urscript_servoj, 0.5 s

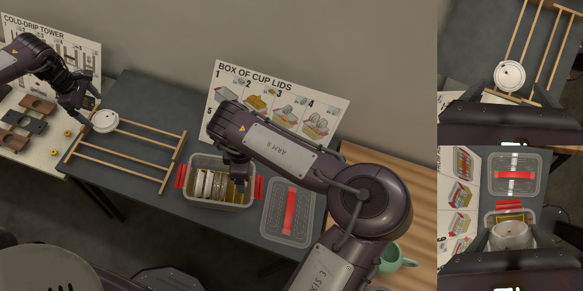R joints 118 14 -123 96 -71 19 62, 494 -101 184, 4 -17 -98, -97 -25 0, 90. L joints 105 60 -128 69 -59 32 -148, 543 435 115, 11 -31 -95, -95 -32 0, 105. Torso joints 748. Base. Camera 150 -119 944, 46 13 -88, 37 -93 6
servoj([2.0512, 0.2506, -2.1516, 1.6745, -1.2450, 0.3360, 1.0803]) # right
rq_move(47) # right
servoj([1.8336, 1.0553, -2.2276, 1.2116, -1.0252, 0.5501, -2.5806]) # left
rq_move(11) # left
set_torso([0.748])
set_base([0.000, 0.000, 0.0000])

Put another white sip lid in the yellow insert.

servoj([1.9181, 0.2527, -2.2145, 1.6434, -1.1200, 0.2308, 1.0869]) # right
rq_move(51) # right
servoj([1.7552, 1.0072, -2.2285, 1.1753, -0.9574, 0.5567, -2.5998]) # left
set_base([0.000, 0.000, -0.0002])
